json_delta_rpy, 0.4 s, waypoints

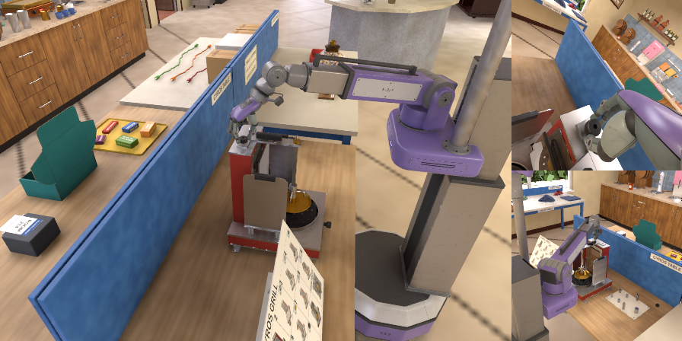R 660 324 419, -1 0 -100, 86 50 -1, 22, tips 14 30 121, 24 68 122, 6 66 122, -8 30 74, -17 31 65. Base. Camera 401 1303 1021, 18 -79 -59, -98 -21 -1

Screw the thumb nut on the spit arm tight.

{"arm": {"position": {"x": 0.6, "y": 1.3, "z": 0.9}, "rotation": {"roll": 0.0, "pitch": -0.6, "yaw": -50.7}, "grip": 0.08, "thumb": {"thumb_x": 3.6, "thumb_y": 18.7, "thumb_z": -6.9}, "index": {"index_x": -1.1, "index_y": -10.1, "index_z": -2.0}, "middle": {"middle_x": 0.0, "middle_y": -9.5, "middle_z": -3.8}, "ring": {"ring_x": 0.1, "ring_y": -1.3, "ring_z": -5.1}, "little": {"little_x": 1.0, "little_y": -1.0, "little_z": -5.4}}, "base": {"forward": 0.1, "left": 0.0, "turn_left": 0.0}}
